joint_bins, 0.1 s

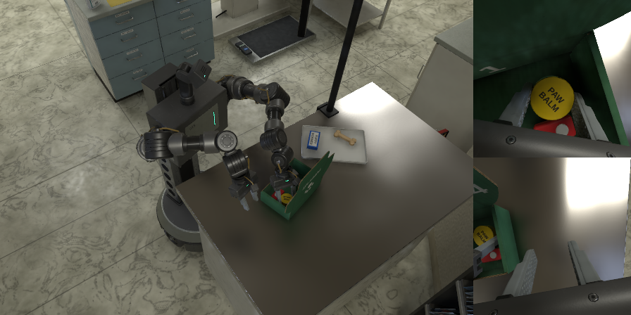R joints 145 18 -126 84 -69 34 -27, 604 -208 161, 36 1 -93, 1 -100 0, 44. L joints 121 -6 -112 61 -63 24 -45, 661 -39 38, 35 -19 -92, -49 -87 0, 52. Torso joints 616. Base. Camera 1059 -792 1423, -40 45 -80, 75 66 -1

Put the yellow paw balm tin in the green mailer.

128 127 128 127 128 128 128 102 126 128 127 128 129 127 128 147 128 128 128 128
